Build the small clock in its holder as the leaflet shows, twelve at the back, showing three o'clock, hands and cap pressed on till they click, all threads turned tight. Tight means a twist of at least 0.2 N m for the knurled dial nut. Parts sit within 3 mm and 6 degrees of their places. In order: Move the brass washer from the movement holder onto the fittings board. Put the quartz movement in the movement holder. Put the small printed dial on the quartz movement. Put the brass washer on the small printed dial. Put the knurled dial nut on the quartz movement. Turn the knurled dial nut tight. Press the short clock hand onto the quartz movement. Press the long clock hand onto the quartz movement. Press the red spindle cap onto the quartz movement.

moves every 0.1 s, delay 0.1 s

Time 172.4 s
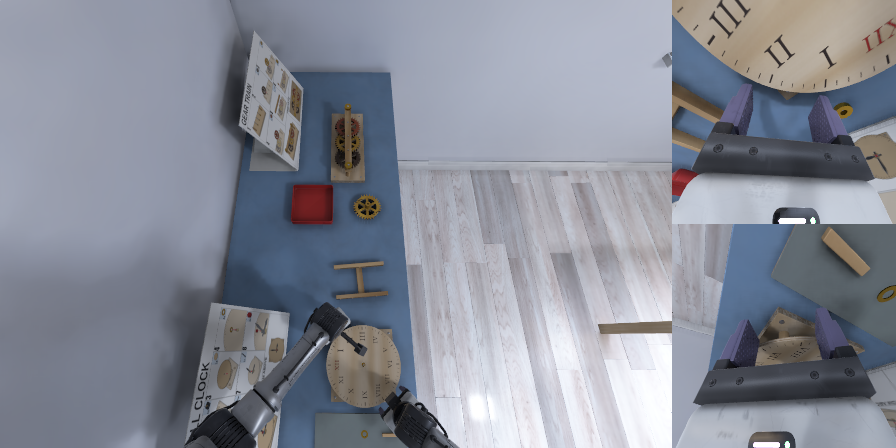C569 R542737206494599508424501435071e598640166 L499737256507599492424500435070e447658202 E500569

hold
R501495502499497499500 L500497499
R503489505497493498500 L501493496499499499500
R507478510495486495500 L504487488497497498500
R510469514493480492500 L508482478495495495464
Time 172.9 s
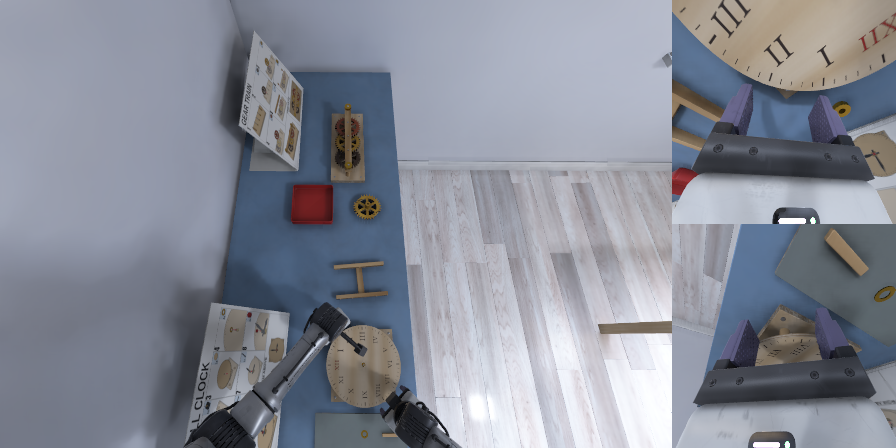C569 R542735207495600506427500431071e599640167 L500736255508599492425500434070e447658201 E500569

R513460517492475489500 L512478465492492492500e496497470
R515455519492472488500 L515477454490489490500e497494462
R516452521493470486500 L518479447489488488500
R517451522495470485500 L520484443488487486500
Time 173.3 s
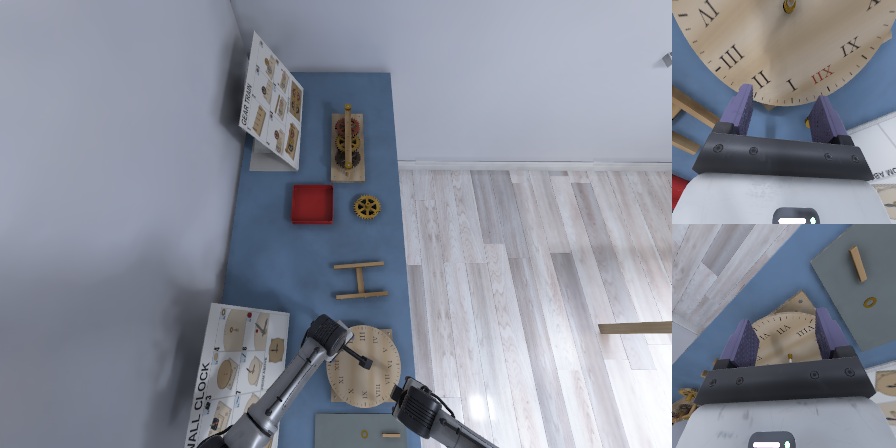C569 R547719214508600496455500411071e608639178 L504727242519597483432501426066e445657189 E500569

R516451523496470484500 L520490442488486485500
R516452524498470484500 L520495441489486484500
R516457525500470484500 L520501442490486483500
R516464525501470484500 L520506443491486483500
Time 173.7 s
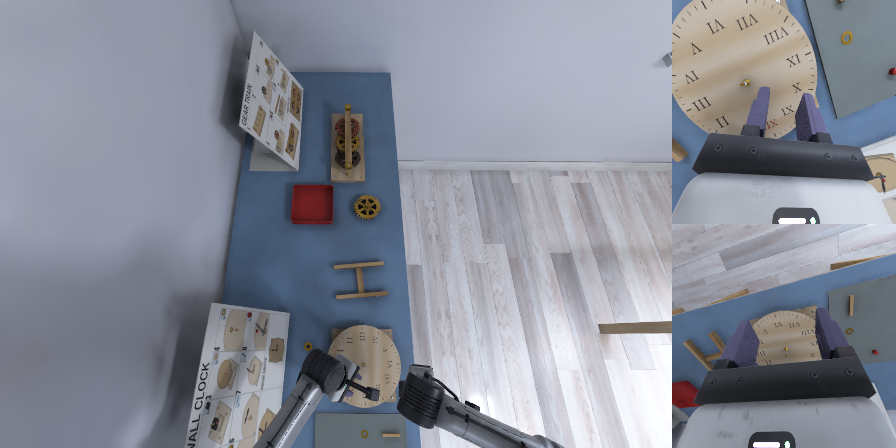C569 R554699223531595500497501400071e613639190 L512722218543586474448500415034e446651170 E500569

R515475526503470484500 L518511446493487484500
R515485527505470484500 L517515449494488485500
R514492527507470485500 L514517457495489487500
R513496527508470486500 L511516468496491489500
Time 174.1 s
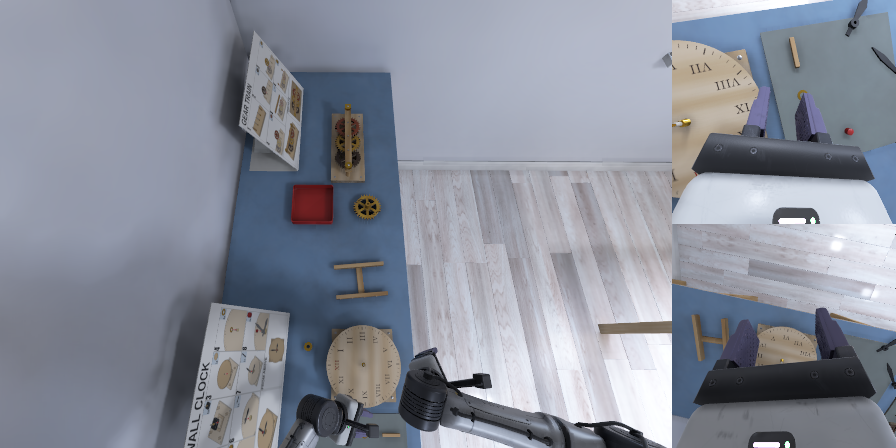C569 R561687234547586521539500408071e617638203 L520726195567570475465500406034e446644157 E500569

R513499527510470488500 L506512482498495493500
R511500526510471489500 L503508491499498497500
R509501521509476491500 L501504497
R507503516508481494500
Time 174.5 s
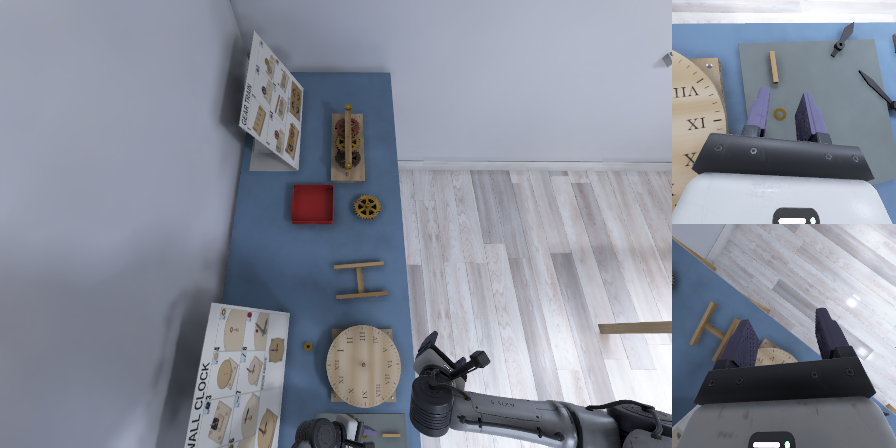C569 R566686245546572552574500433071e623633211 L523732185576562479474500404034e446644157 E500569

R504505510505488497500
R502504506503494499500
R500502502501497500500
R500501500
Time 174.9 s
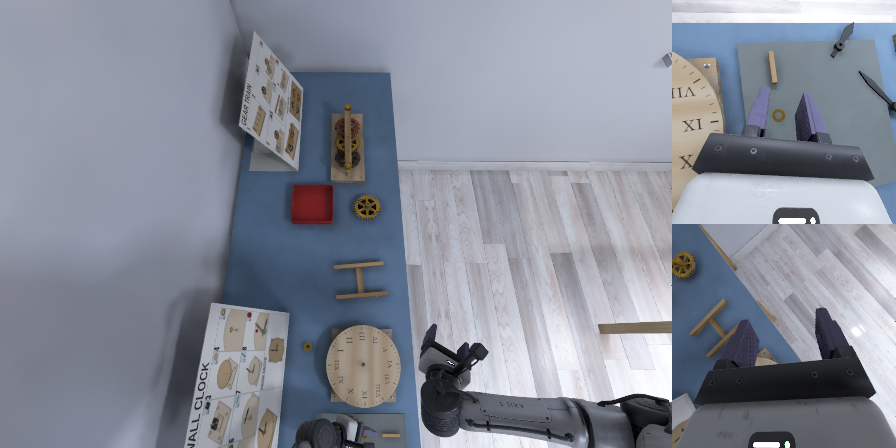C569 R568688250539565566586500449071e626630213 L523732185576562479474500404034e447644157 E500569

R500500500500500500500
R500500500
hold
L500502500
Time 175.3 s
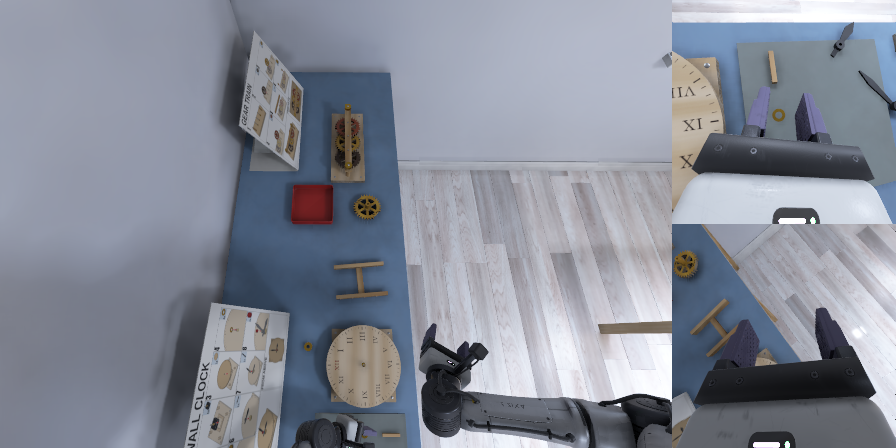C569 R568688250538564566586500450071e627629213 L523732185576562479474500404034e447644157 E500569

L500504500
L500508500501500499500
L500511500
L500513500
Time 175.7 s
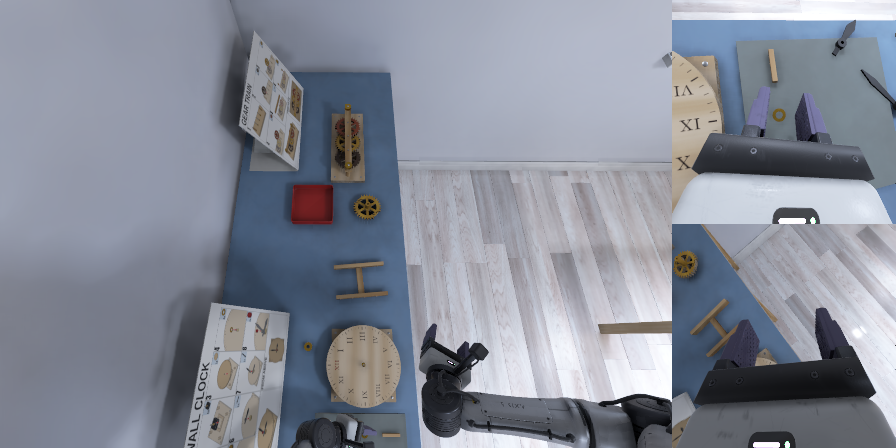C569 R568688250538564566586500450071e627629213 L523734185576562479474500404034e447645158 E500569

L500513500
L500510500
L500506500
hold
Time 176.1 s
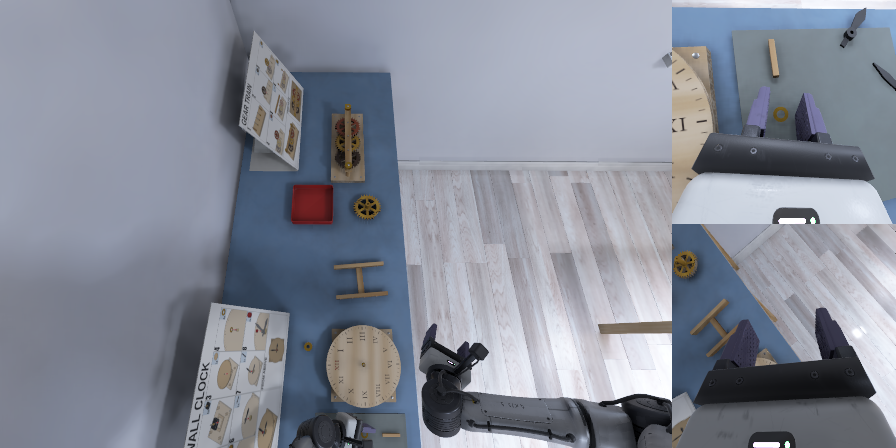C569 R568688250539564566586500450071e627629213 L523739185576561479474501404034e448647162 E500569

hold
L500501500500500500480
hold
hold
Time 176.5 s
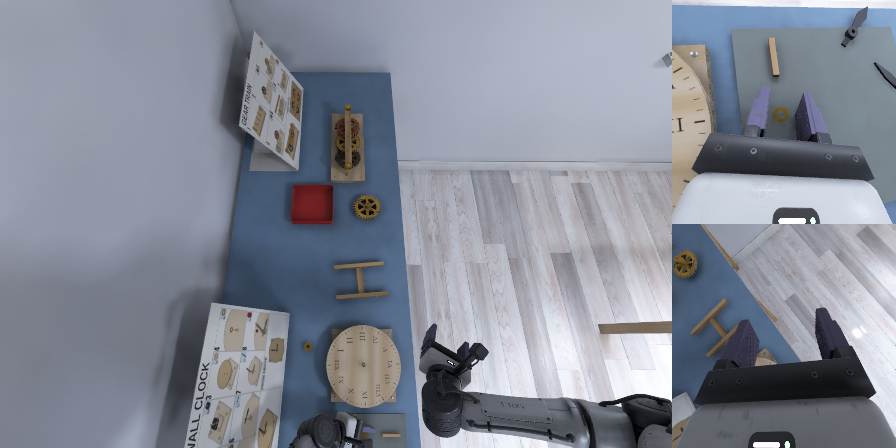C569 R568688250539564566586500450071e627629213 L523739185577561479474500404034e448647162 E500569

hold
hold
hold
hold
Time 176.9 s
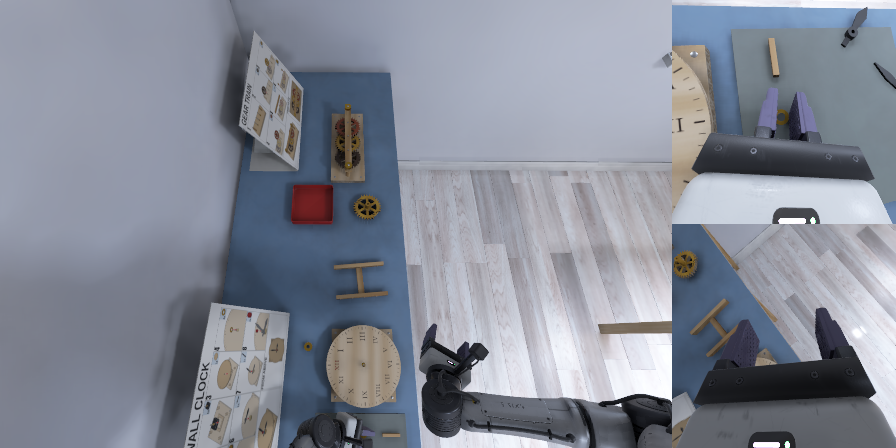C569 R568688250538564566586500450071e627629213 L523739185577561479474500404018e448647162 E500569

hold
L500500500
hold
hold
hold
L500500500500500500511
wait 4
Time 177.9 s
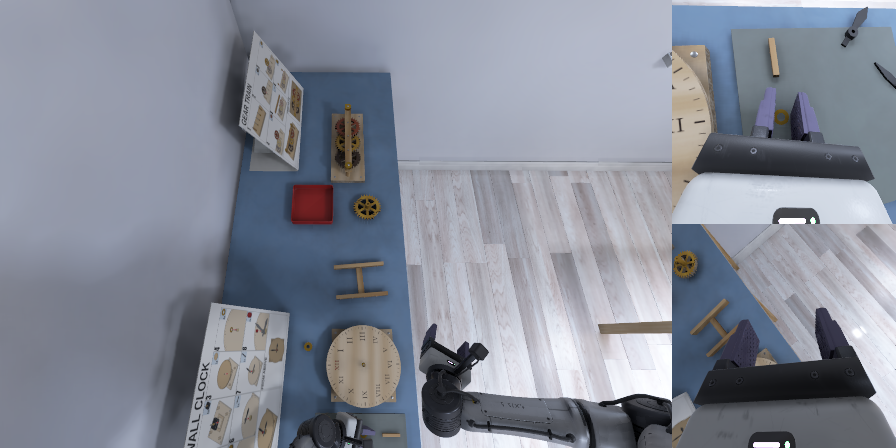C569 R568688250538564566586500450071e627629213 L523739185576561479474500404027e448647162 E500569

hold
L499500500
L498499501
L497499501
L498501501
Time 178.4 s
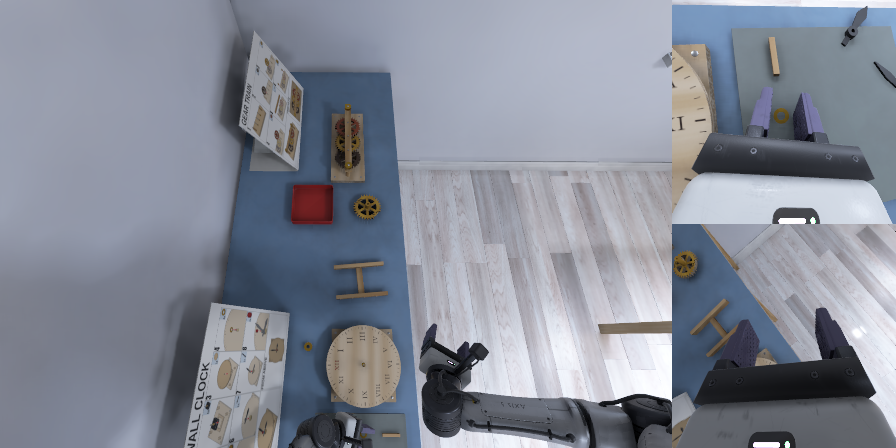C569 R568688250538564566586500450071e627629213 L523739185576561479474500404029e448647162 E500569

L499502500
hold
hold
L500501500500500501486
hold
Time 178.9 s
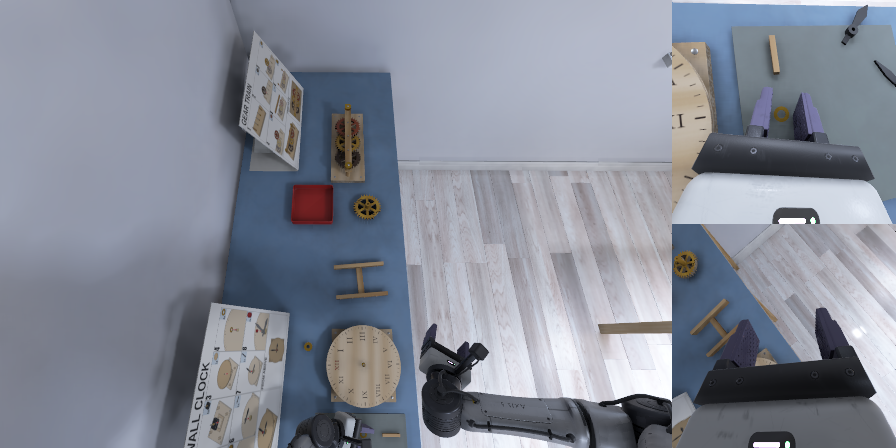C569 R568688250539564566586500450071e627629213 L522739185576561479474500404029e448647162 E500569

hold
hold
hold
hold
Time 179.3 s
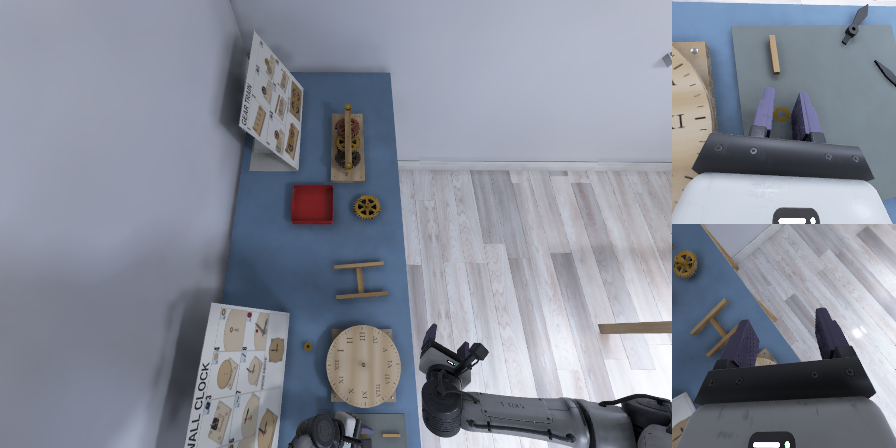C569 R568688250538564566586500450071e627629213 L522739185576562479474500404020e448647162 E500569

hold
hold
L499498500500500500496
L499493501
L500485505
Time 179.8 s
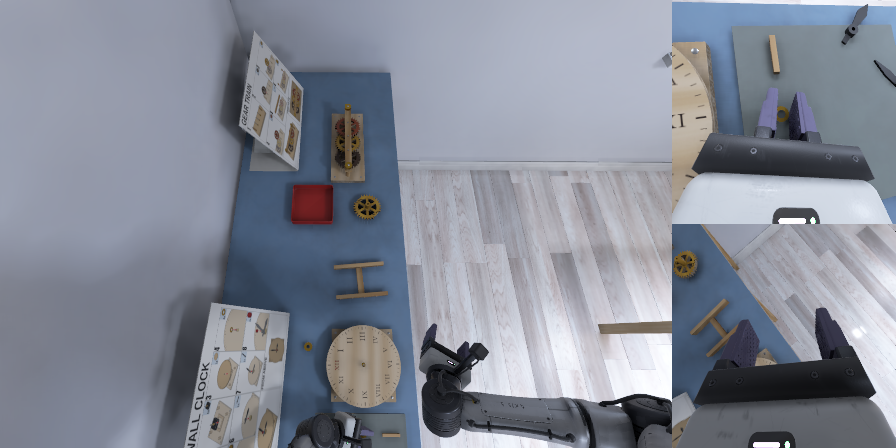C569 R568688250539564566586500450071e627629213 L522739185576562479474500404018e448647162 E500569

L501478512
L501474525
L501473538
L501473549
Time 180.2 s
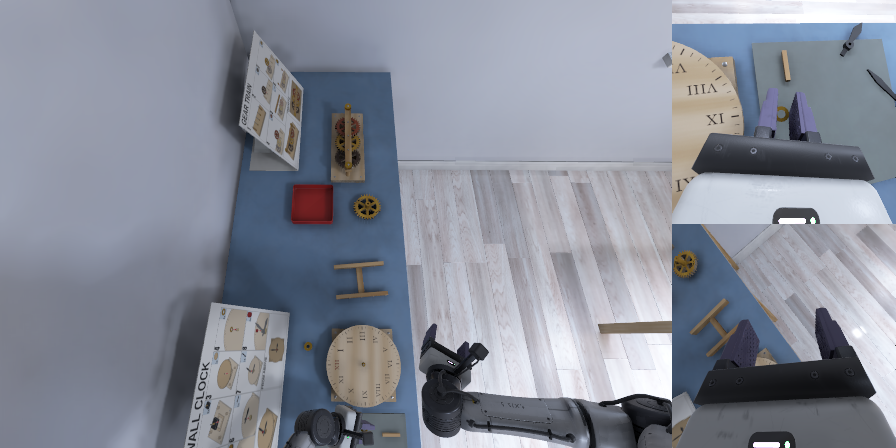C569 R568688250538564566586500450071e627629213 L522729193576562479474500404018e446645159 E500569

L502474555
L502479557
L502486556
L501496549
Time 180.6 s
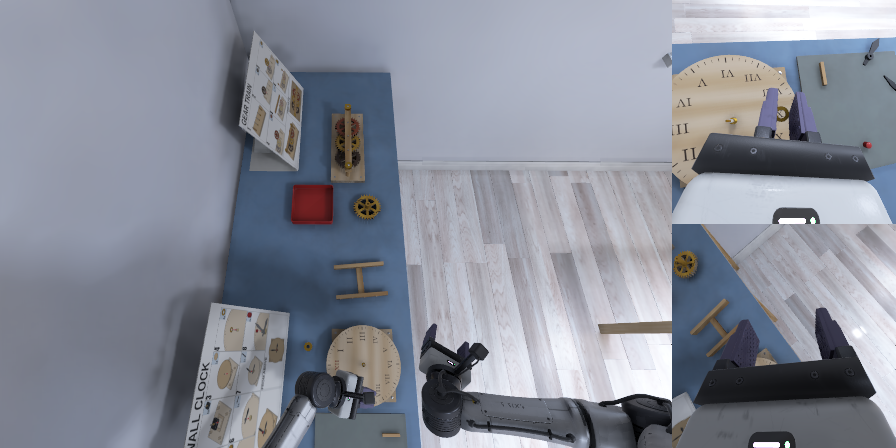C569 R568688250538564566586500450071e627629213 L523720215576562479474500404018e447649166 E500569

L501504539
L501507524
L500506512
hold
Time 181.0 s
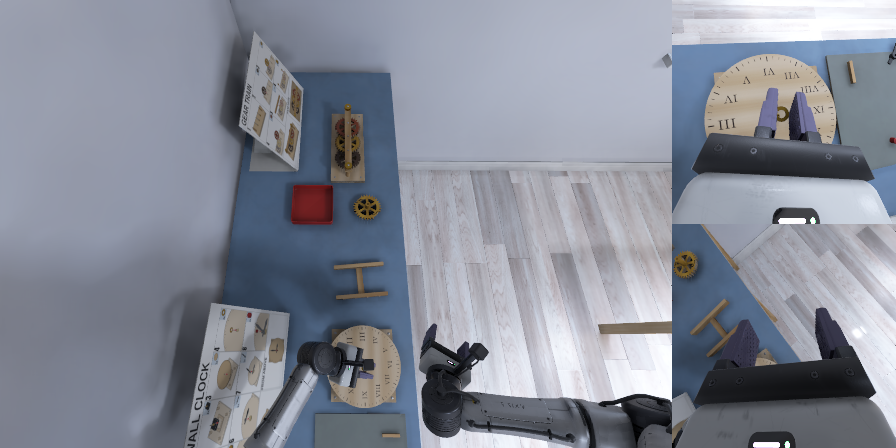C569 R568688250539564566586500450071e627629213 L524721229576561479474500404018e449654178 E500569

L500501501
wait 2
L500501500
L500503500
L500505500
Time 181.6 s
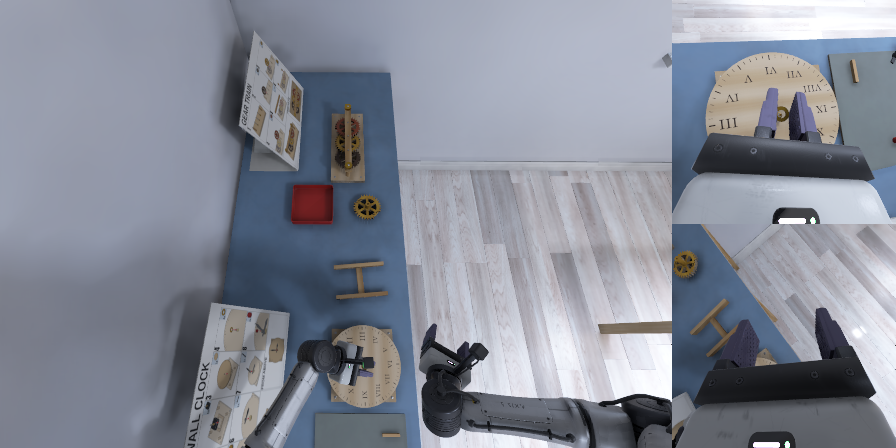C569 R568688250538564566586500450071e627629213 L524721230576562479474500404018e450654179 E500569

L500507500
L500508500
L500509500
L500509500
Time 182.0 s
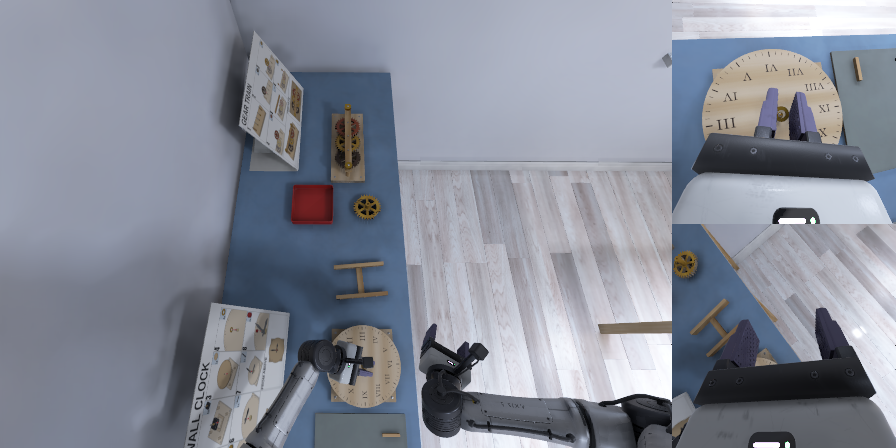C569 R568688250539564566586500450071e627629213 L524724230576561479474500404018e450654180 E500569

L500509500
L500509500
L500509500
L500508500
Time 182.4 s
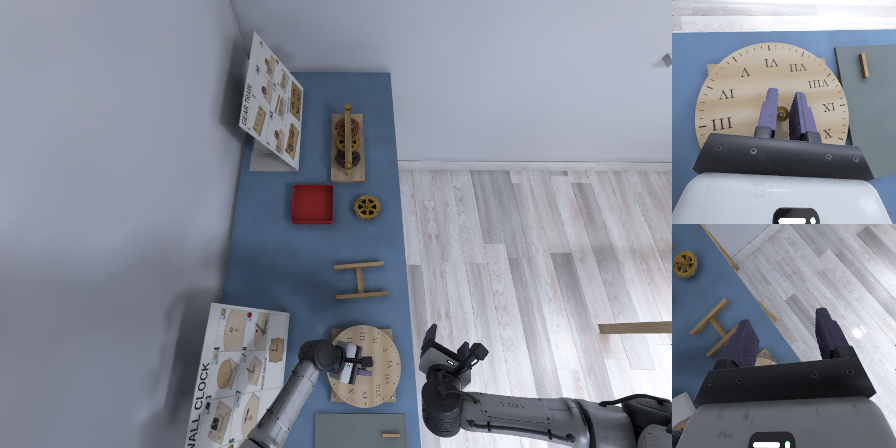C569 R568688250539564566586500450071e627629213 L524728230576561479474500404018e451655183 E500569

L500508500
L500506500
L500504500
hold
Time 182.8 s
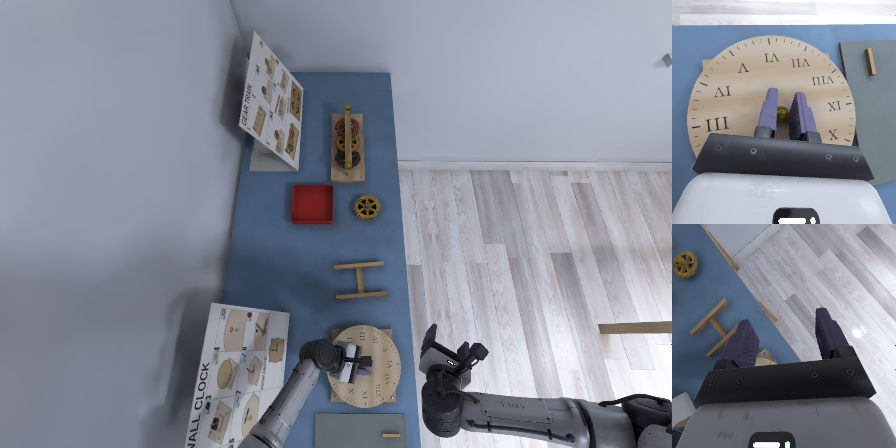C569 R568688250539564566586500450071e627629213 L524731230576561479474500404018e451655184 E500569

hold
hold
L500500500500500500513
hold
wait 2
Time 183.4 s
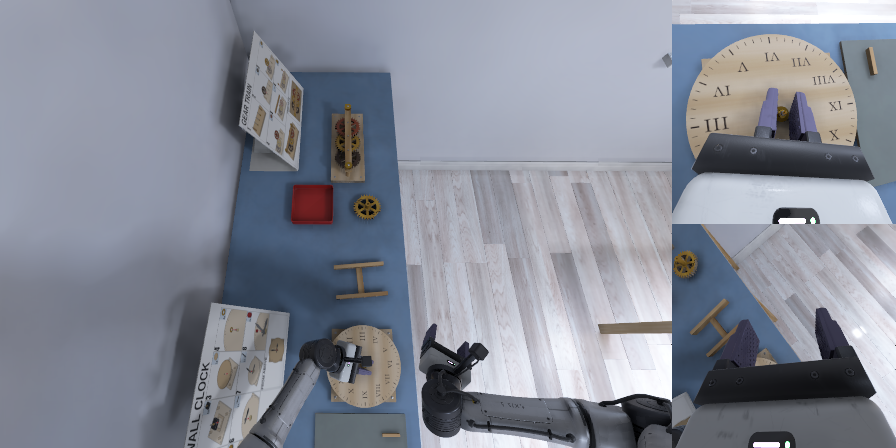C569 R568688250538564566586500450071e627629213 L524731230576561479474500404024e451655184 E500569

hold
hold
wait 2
L499497500500500501500
L497493501500499502508
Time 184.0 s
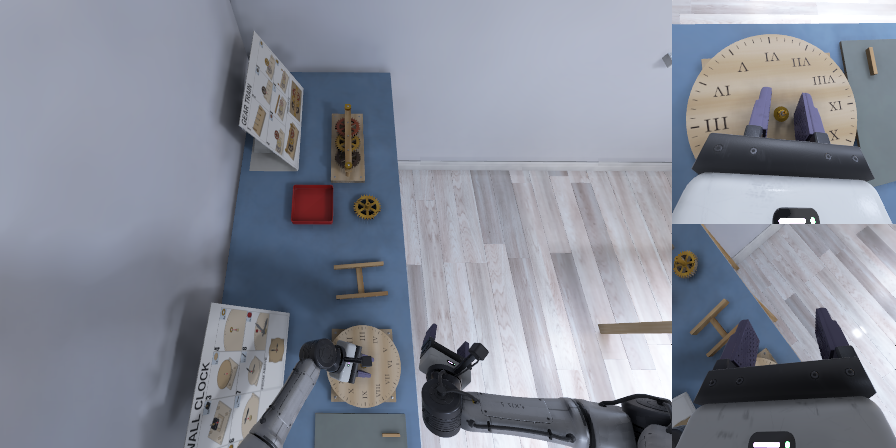C569 R568688250539564566586500450071e627629213 L524731230576562479474500404031e451655184 E500569

L492485503501497505500
L485479505502494509500
L475476508503491515500
L466477510503489520500
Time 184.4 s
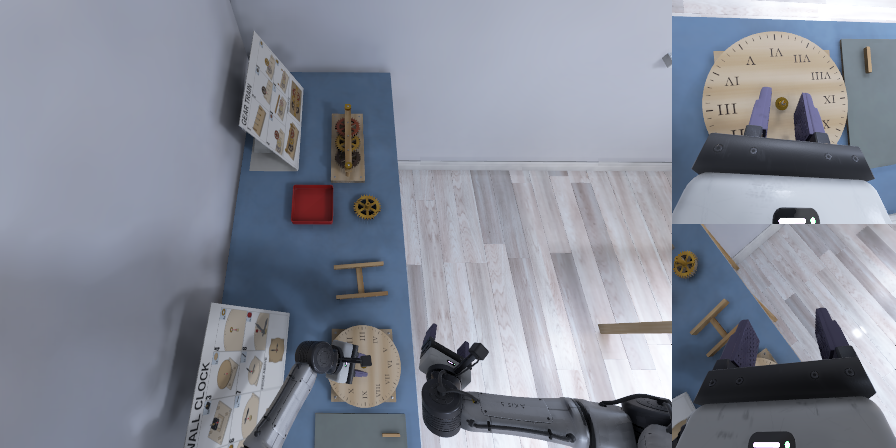C569 R568688250538564566586500450071e627629213 L519725232571569485480500402031e449654179 E500569

L460483513503487523500
L456492514502485525500
L455504513501485526500
R500500500 L455515512499485527500
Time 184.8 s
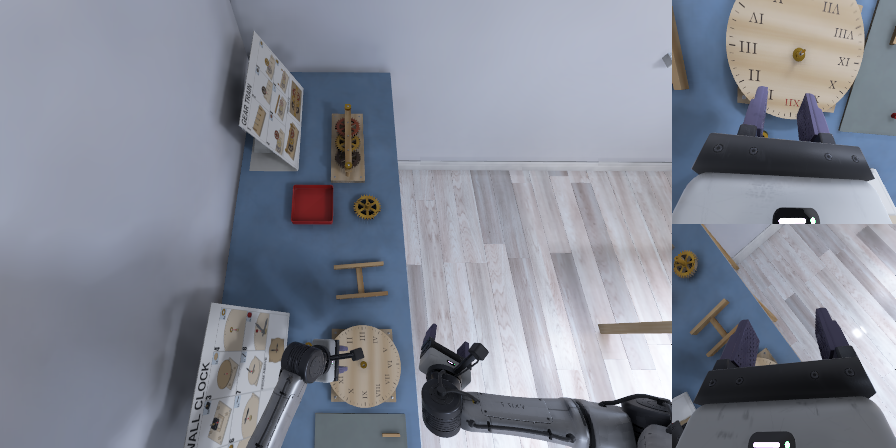C569 R568688250538564566586500450071e627629213 L502719237545589499499500400039e449650168 E500569

L457526512498486526500
L461532511497487523500
L467532508497489519500e509506517
L475528506497492515500e505506517
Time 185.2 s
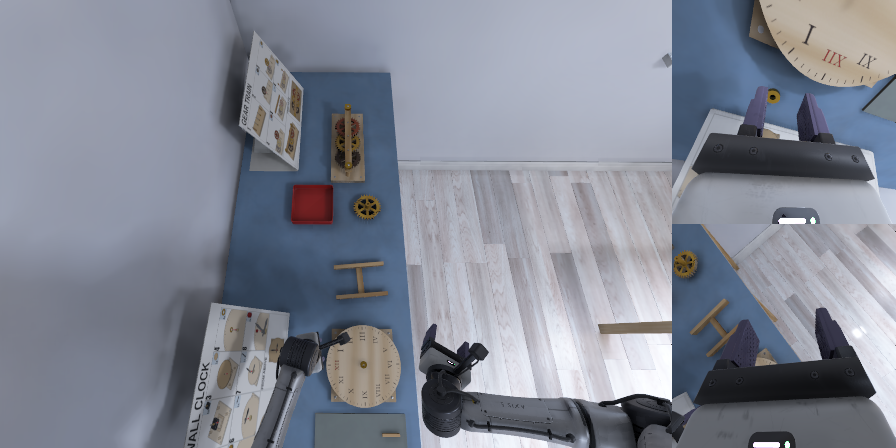C569 R568688250539564566586500450071e627629213 L485729242512599502519500402039e454650169 E500569

L485519504498495509500
L493511502499497505500
L497505500
hold
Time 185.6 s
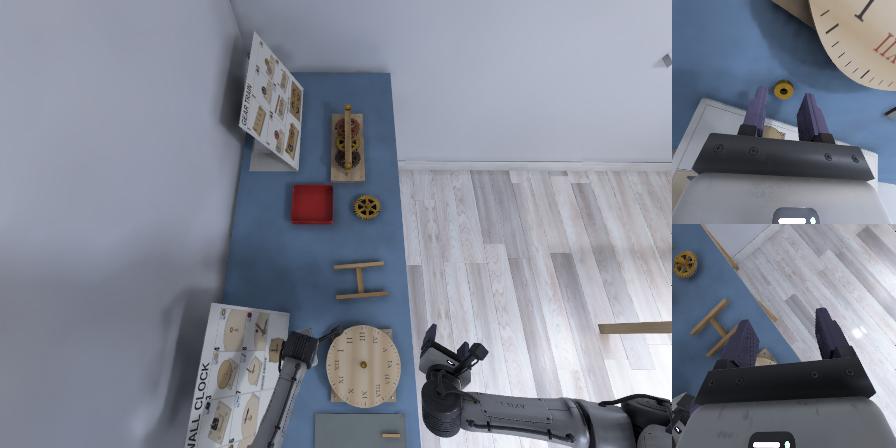C569 R568688250539564566586500450071e626629213 L479737243500600500526500403039e456652174 E500569

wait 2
L500502500
L500504500
L500508500
L500511500500501499500
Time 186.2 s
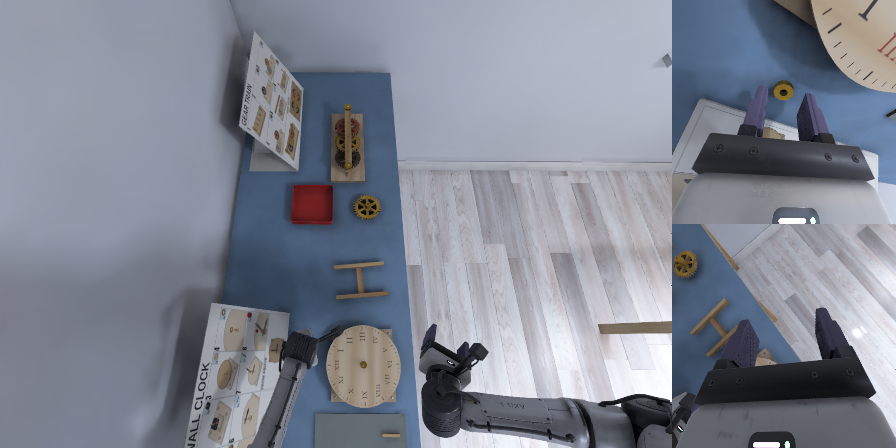C569 R568688250538564566586500450071e627629213 L479738243500600500526500403039e456652175 E500569

L500513500
L500512501
L501509500
L501506500
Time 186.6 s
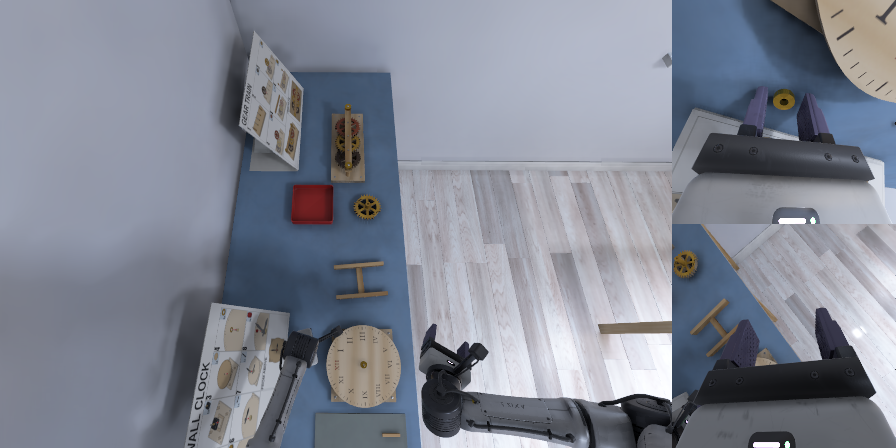C569 R568688250538564566586500450071e627629213 L479743243500600500525500403039e456653178 E500569

hold
hold
L500500500
L500500499500500500461
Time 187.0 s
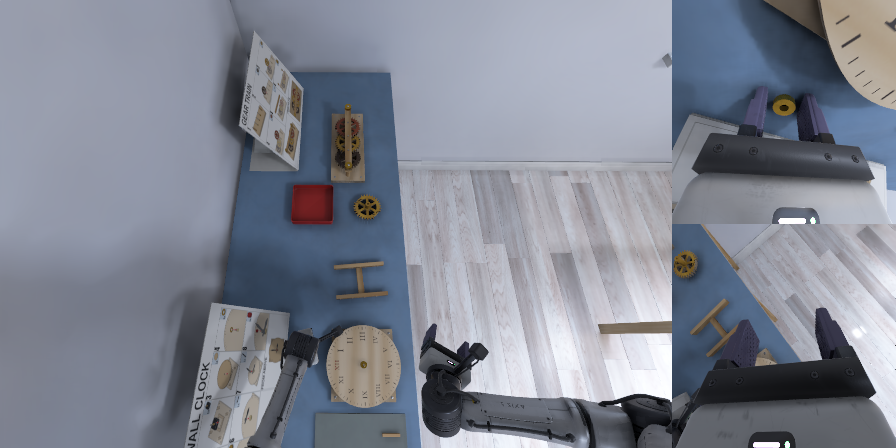C569 R568688250539564566586500450071e627629213 L479744243501600500525500403039e456653178 E500569

hold
L500500500
hold
hold
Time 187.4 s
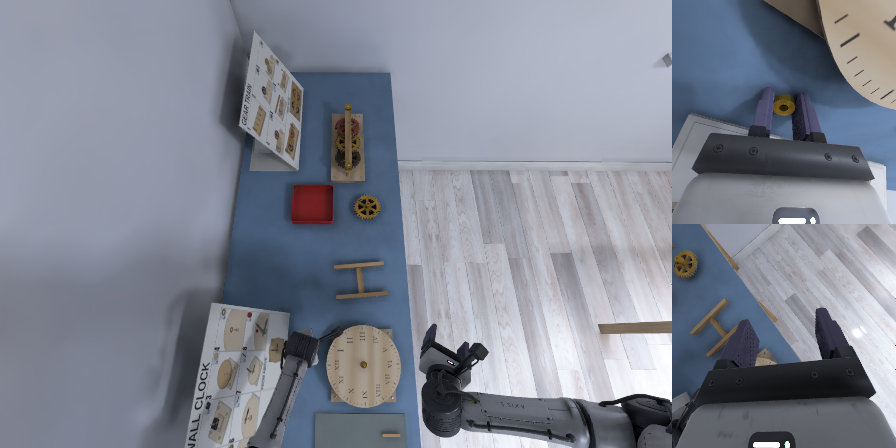C569 R568688250538564566586500450071e627629213 L479744243500600500525500403025e456653178 E500569

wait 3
L500497500
L500493500
L503486499500502500500
L508480497500506500500
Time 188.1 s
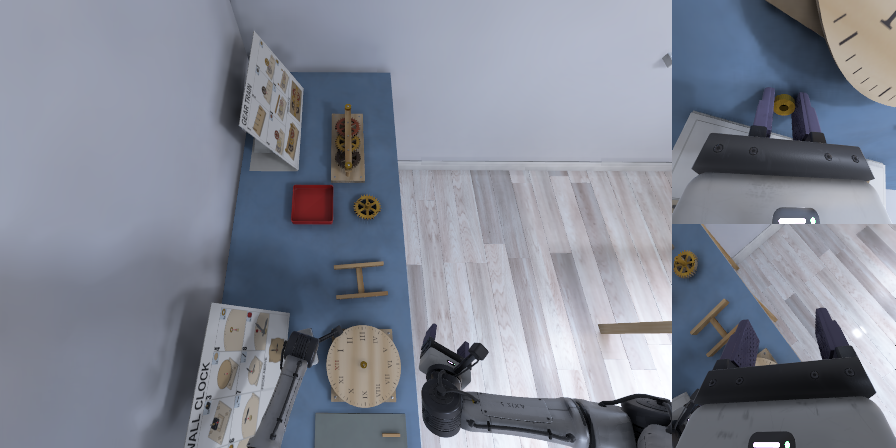C569 R568688250538564566586500450071e627629213 L479743243501600500525500403025e456653178 E500569

L518475495500512500500e499497490
L526472492500518500500e498497491
L535471490500525500500
L542472488500530500500
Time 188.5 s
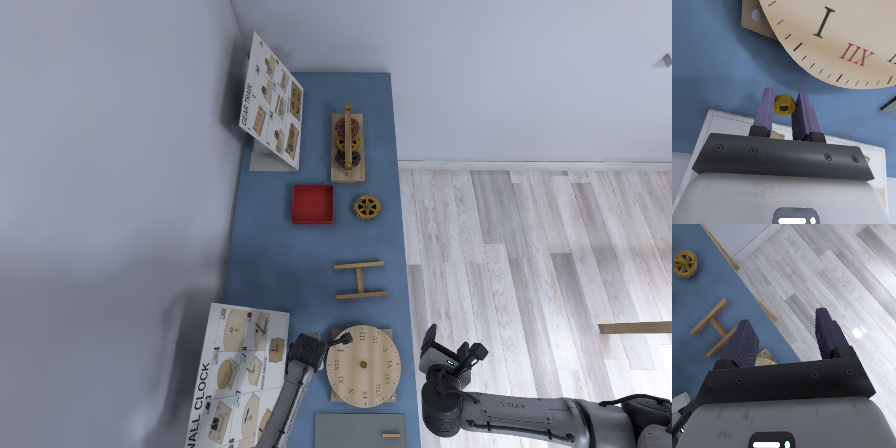C569 R568688250538564566586500450071e627629213 L486733241500600500509500400025e456651173 E500569

L545474487500532500500
L545477487500532500500
L544486487499531500500e505504511
L542496488499530500500
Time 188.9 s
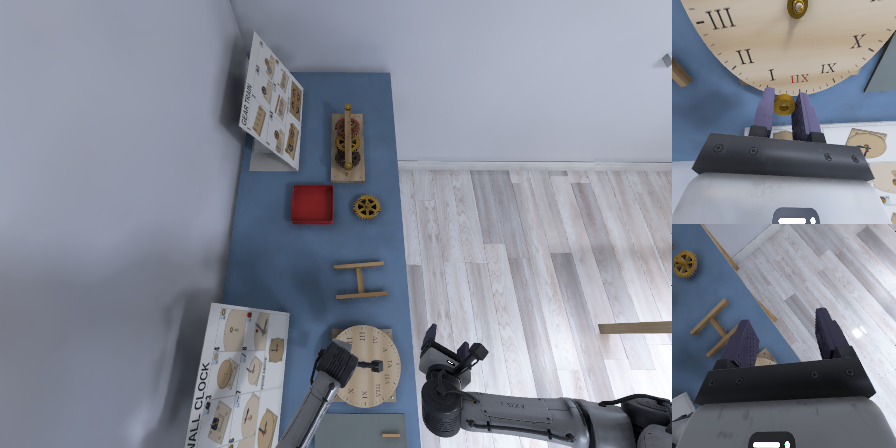C569 R568688250539564566586500450071e626629213 L503722236500600500465500406025e458651172 E500569

L535505490500525500500
L527510492500520499500
L517511495500512499500e502504514
L508507498500506500500e498504512
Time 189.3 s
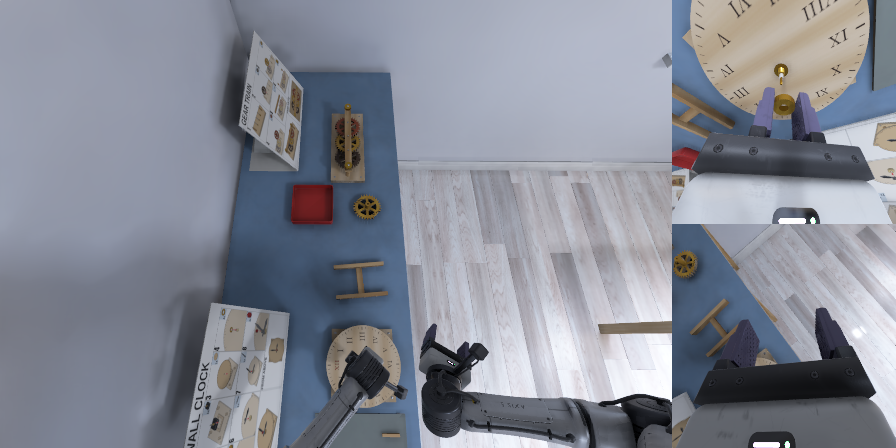C569 R568688250539564566586500450071e627629213 L519722231500600500433500426025e461652178 E500569

L503503500e497502507
L501501500
hold
hold
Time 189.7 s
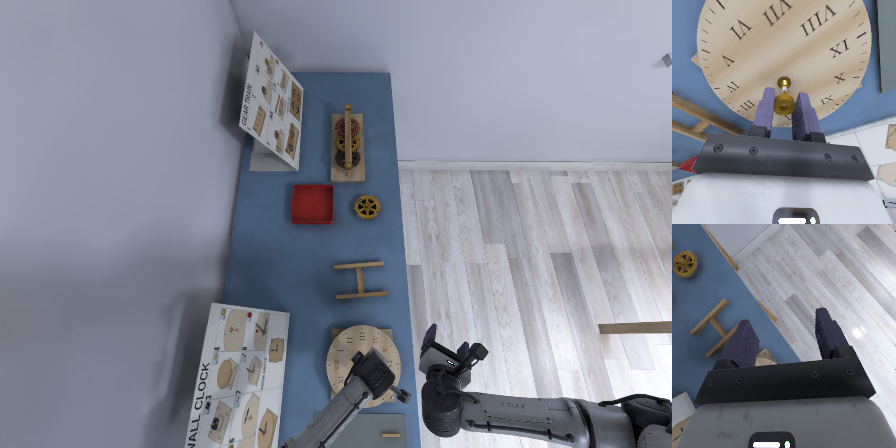C569 R568688250539564566586500450071e627629213 L521725231500600500429500430025e460653182 E500569

L499501500499500499500
L499502500
L499504500
L499505500
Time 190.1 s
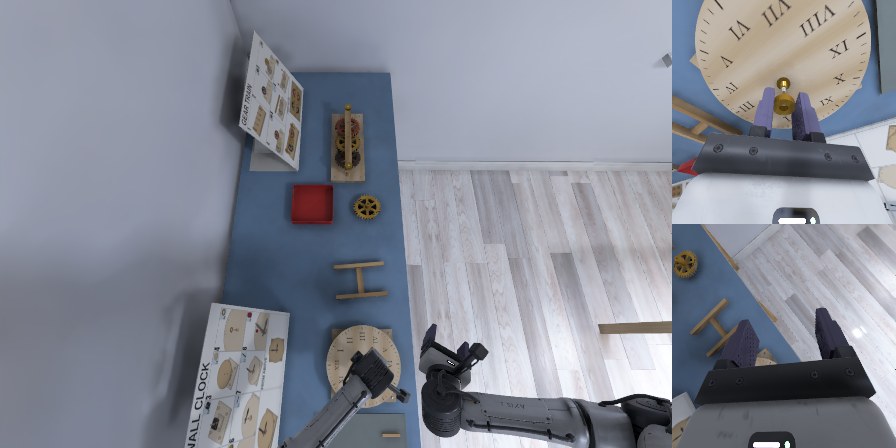C569 R568688250538564566586500450071e627629213 L521725231501600499429500430025e460653182 E500569

L500506500
L500506500
L500507500
L500507500
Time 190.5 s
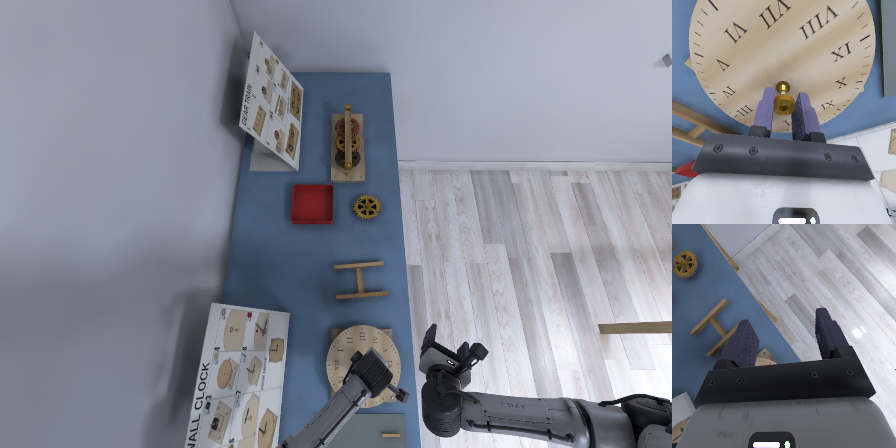C569 R568688250539564566586500450071e627629213 L521728230501600499429500430025e460654183 E500569

L500506501
L500506501
L500506500
L500506500
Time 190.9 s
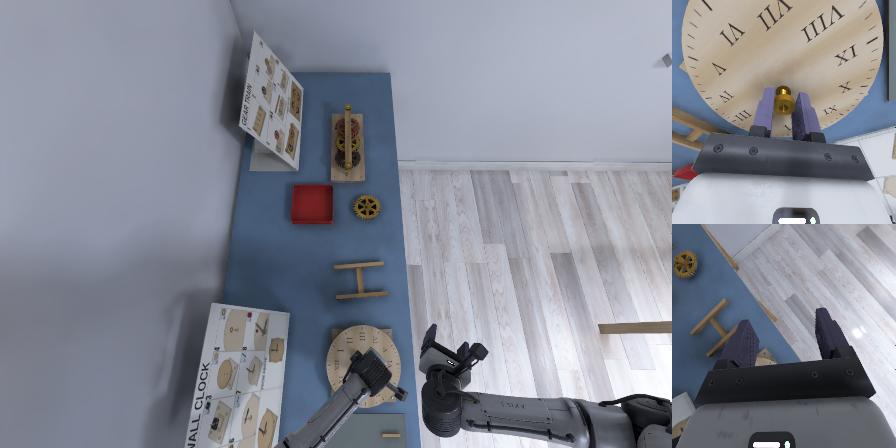C569 R568688250539564566586500450071e626629213 L520731231501600499429500430025e461654184 E500569

L500507500
L500506500
L500504500
hold
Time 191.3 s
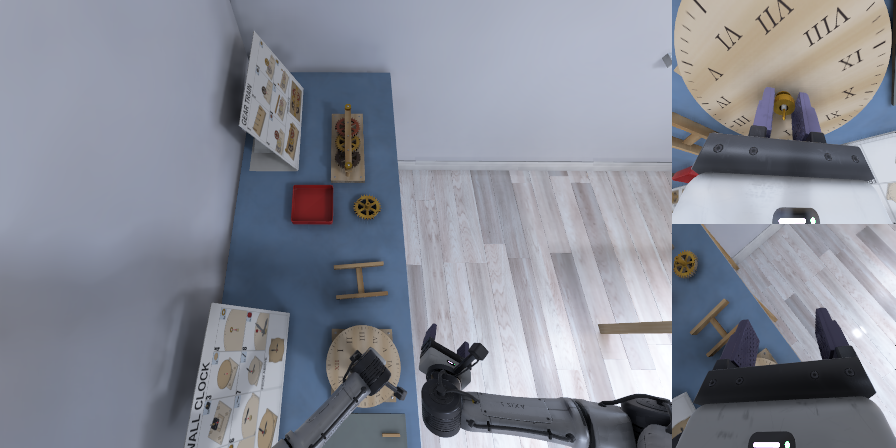C569 R568688250539564566586500450071e627629213 L520733231501600499429500430025e461654185 E500569

hold
hold
L500499500500510500500
L500500500500528500500
L499501500500541500500
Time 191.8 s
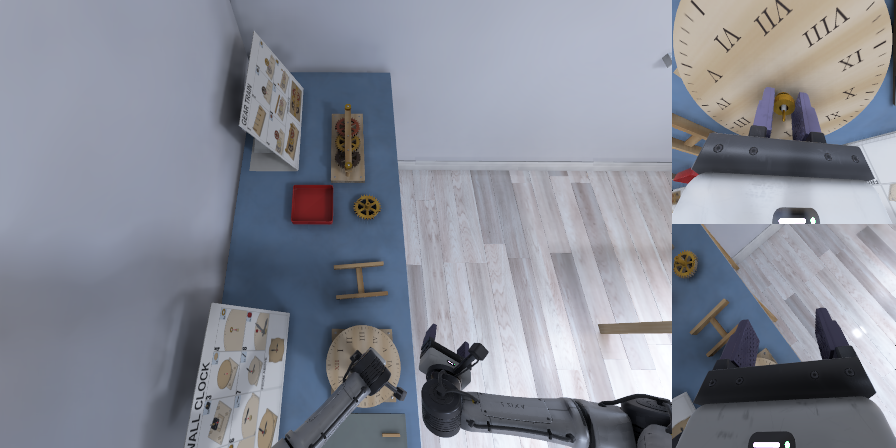C569 R568688250539564566586500450071e627629213 L521733231501600499426500433025e461654186 E500569

L499501500500545500500
L500500500500545500500
L500501500500546500500
L500502500499546500500
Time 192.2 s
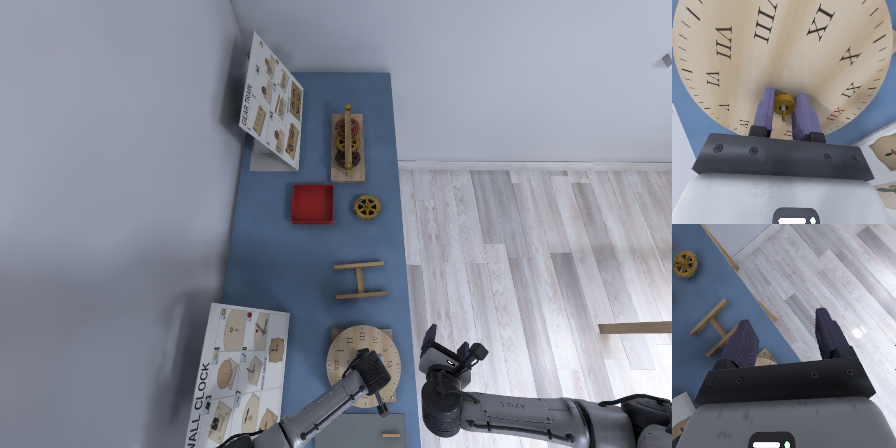C569 R568688250538564566586500450071e627629213 L521733231500600499401500489025e454657193 E500569

L500501500499546500500
L500502500500546500500
L500501500500546500500
L500501500500546500500
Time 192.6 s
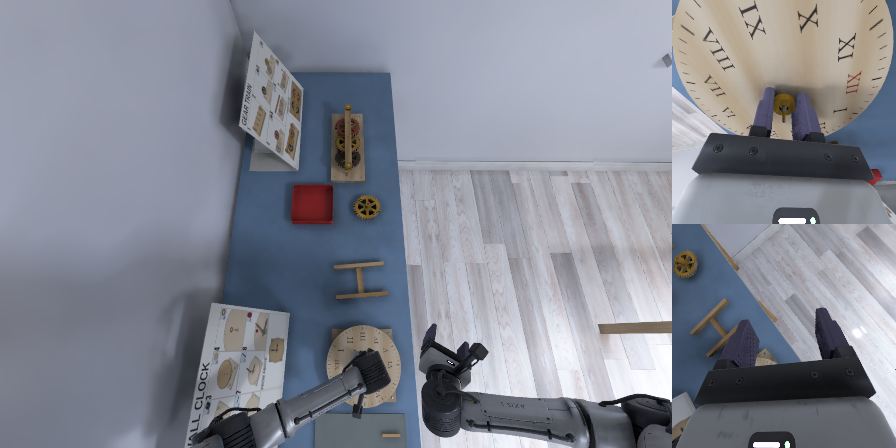C569 R568688250538564566586500450071e627629213 L520734231499600499415500553025e450658204 E500569

L500501500500545500500
L500501500500546500500
L500501500500546500500
L500500500500546500500
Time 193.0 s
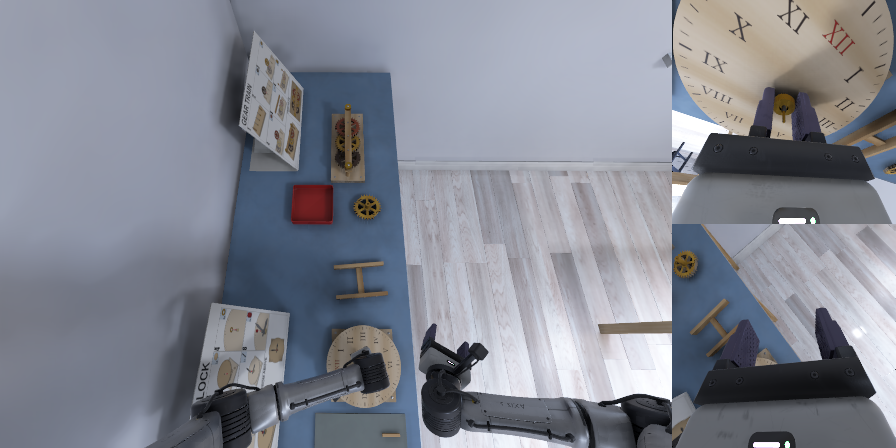C569 R568688250538564566586500450071e627629213 L520734231499600500475500597025e446658217 E500569

L500500500500546500500
L500501499500546500500
L500501499500545500500
L500501499500545500500
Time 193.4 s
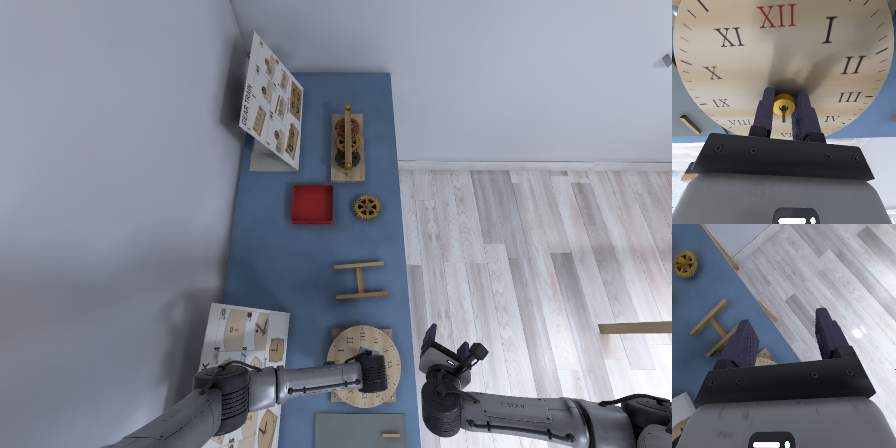C569 R568688250538564566586500450071e627629213 L520734231499600501532500595025e445657225 E500569

L500501499500546500500
L500500499500546500500
L500501499500546500500
L500501499500546500500
